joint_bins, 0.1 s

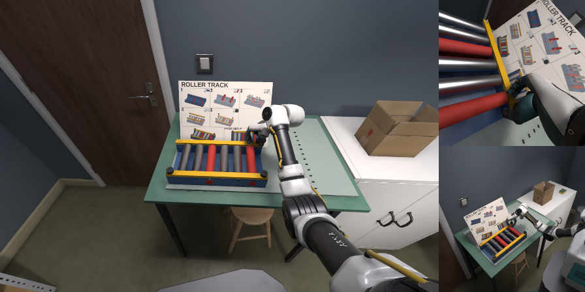R joints 37 15 80 33 -84 -30, 599 -285 98, 1 0 -100, 86 51 1, 33, tips 15 23 124, 23 71 125, 6 71 125, -10 40 66, -21 39 59. Torso joints 448. Base. Camera 72 -20 653, 69 -14 -71, -20 -98 0

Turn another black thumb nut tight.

133 133 118 133 131 123 85 128 128 128 128 128 128 128 128 128 128 128 128 128 128 128 128 128 128 128
